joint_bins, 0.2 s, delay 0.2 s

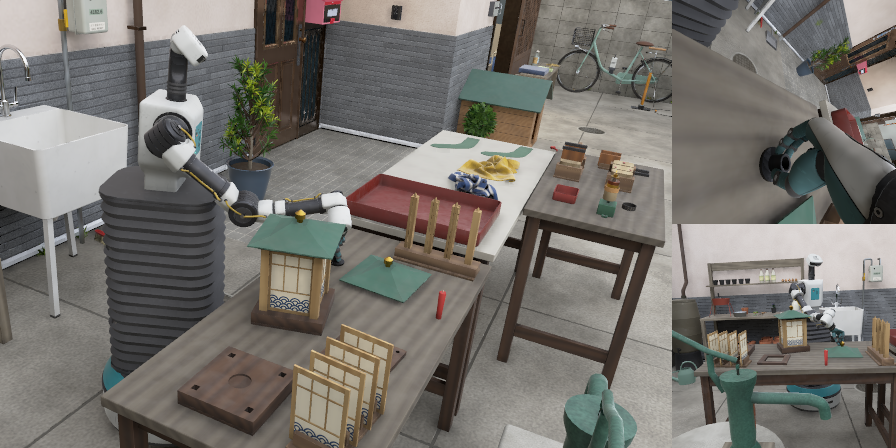R joints 46 -6 61 37 -99 -111, 588 -55 769, 31 15 -94, -45 89 0, 20, tips 15 28 124, 24 62 125, 6 64 125, -10 40 60, -21 39 54. Torso joints 293. Base. Camera 581 -2019 1758, 0 91 -40, 100 4 8

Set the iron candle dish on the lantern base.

129 128 129 128 127 129 14 128 128 128 128 128 128 128 128 128 128 128 128 128 128 128 128 128 128 128
